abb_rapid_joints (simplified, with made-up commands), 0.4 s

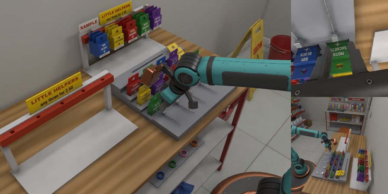R joints 1 -17 122 -8 56 19, 544 -34 98, 33 -12 -94, 30 95 -2, 30. Camera 313 716 854, 28 -68 -68, -91 -40 2
MoveAbsJ [1.2,-17.3,121.7,-7.6,56.4,19.1], v10, fine, tool0;
g_MoveTo 29.7;

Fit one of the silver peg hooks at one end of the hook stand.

MoveAbsJ [2.1,-17.4,123.4,-8.2,54.7,21.2], v50, fine, tool0;
